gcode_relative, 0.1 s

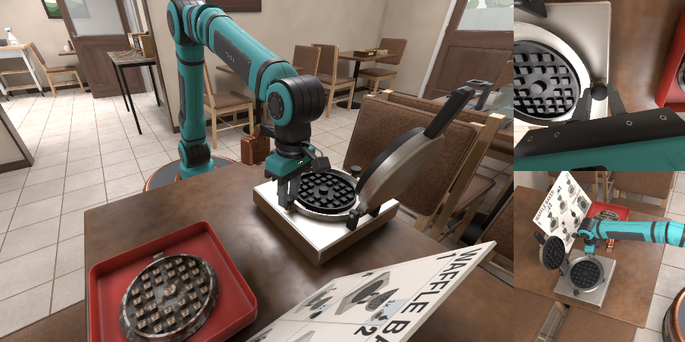R 812 31 851, 0 0 -100, 25 -97 0, 28. Camera 1151 -236 1200, -74 40 -54, 49 87 -2

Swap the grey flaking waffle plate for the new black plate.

G91 G1 X0.9 Y-0.2 Z0.0 A0.0 B0.0 C11.3 S38.0
